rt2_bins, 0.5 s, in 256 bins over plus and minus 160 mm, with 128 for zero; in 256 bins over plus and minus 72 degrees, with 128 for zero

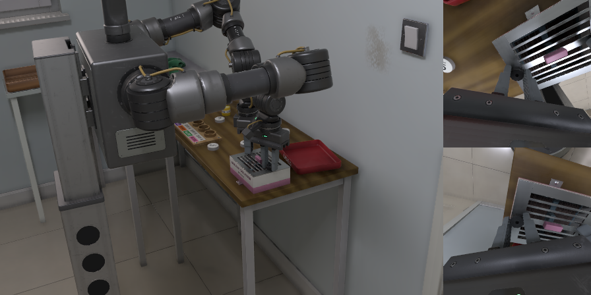R 444 -49 857, 0 0 -100, -51 86 0, 24. L 433 90 857, 0 0 -100, -58 -81 0, 24. Base. Camera -133 -1324 1592, 29 86 -43, 94 -34 -5

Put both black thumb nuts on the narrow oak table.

0 128 128 129 128 128 229 207 128 128 129 128 128 229 207 128 128 128
